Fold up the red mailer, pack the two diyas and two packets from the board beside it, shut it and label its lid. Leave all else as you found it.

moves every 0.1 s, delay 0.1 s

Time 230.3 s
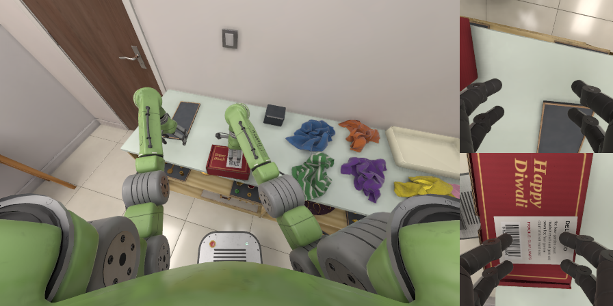C557 R508660353500600499511501599053t519465647i518534647m482537647r482463647e536604282 L434648366506599509401505511080t519548647i518452647m482452647r482548646e444603286 E500557

R501500502t500501500i500499500m500498500r500502500
R501499500501500500500t500503500i500495500m500495500r500505500
Rt500498500i500503500m500500501r500500501
Rt500498500
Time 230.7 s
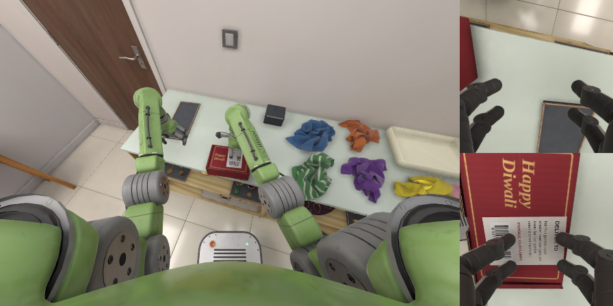C557 R508660355500600503511497599045t519469646i518530647m482533646r482467646e536606281 L434649366506599508401505511080t519548647i518452647m482452647r482548646e444603286 E500557

R500500497m500501500r500499500
R499502491500502500500
R498505485501504500500
R498507483501505499500
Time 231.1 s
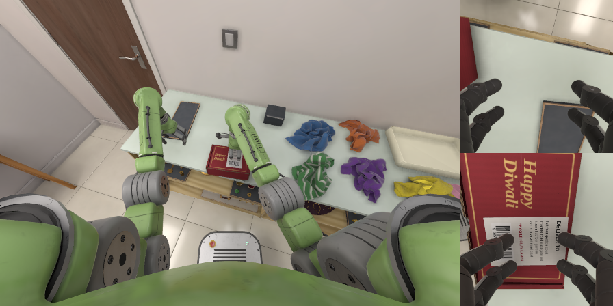C557 R508661354500600504512496599049t519467646i518533646m482533647r482467647e536606280 L434649366506599508401505511080t519548647i518452647m482452647r482548646e444603286 E500557

R498507484501505500500
R499508490
R500509496
R501510499
